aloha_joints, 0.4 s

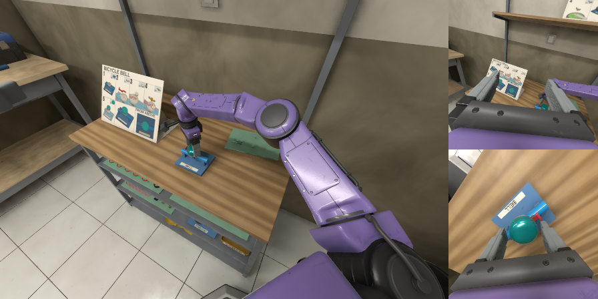R joints 106 11 52 51 99 89 -92, 648 -139 91, -1 0 -100, 100 8 -1, 69. L joints 151 79 63 128 -96 -36 -131, 518 200 482, 87 -49 -7, -49 -87 -3, 94. Torso joints 694. Base. Head -25 46. Camera 123 -34 612, 63 -30 -72, -43 -90 0
[2.640, 1.386, 1.091, 2.230, -1.668, -0.633, -2.290, 1.00, 1.847, 0.198, 0.905, 0.893, 1.726, 1.561, -1.598, 0.74, 0.694, 0.000, 0.000, 0.000, -0.443, 0.797]

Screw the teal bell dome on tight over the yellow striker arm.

[2.640, 1.386, 1.091, 2.230, -1.669, -0.633, -2.289, 1.00, 1.834, 0.210, 0.941, 0.898, 1.683, 1.572, -2.586, 0.74, 0.694, 0.000, 0.000, 0.000, -0.443, 0.797]
